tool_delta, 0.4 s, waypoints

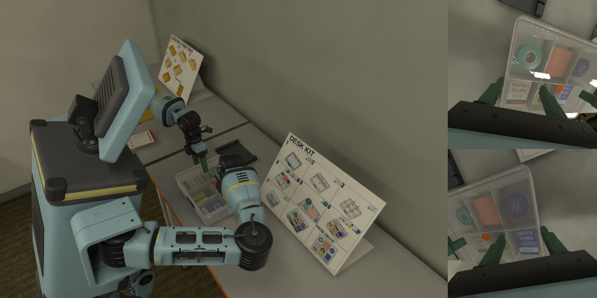R -48 924 820, -13 97 22, 51 25 -82, 72. L -154 925 989, 13 97 -21, 52 -25 -82, 72. Base. Camera 1012, -4 65 76, 100 6 0

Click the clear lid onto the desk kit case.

R500499508501500500498 L500500508498500500498
